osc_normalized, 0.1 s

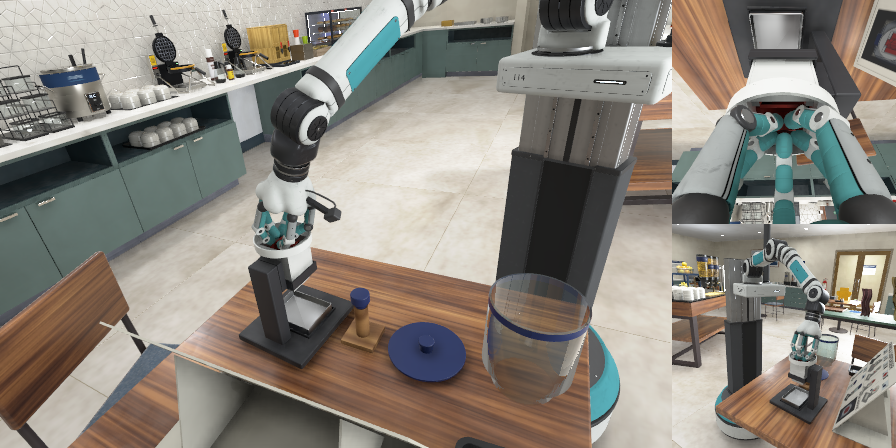R 786 -183 976, 11 -35 -93, 78 -55 30, 10, tips 0 -15 145, 15 -6 146, 8 14 145, -4 6 141, -15 -4 145. Base. Camera 1093 397 1347, -54 -69 -48, -75 65 -10

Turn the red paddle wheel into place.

[0.005, -0.016, 0.009, -0.060, -0.022, 0.002, 0.88, 0.000, 0.000, 0.000, 0.000, 0.000, 0.000, 0.006, -0.002, 0.002, 0.000, 0.000, 0.000, 0.000, 0.000, 0.000, 0.000, 0.000, 0.000]
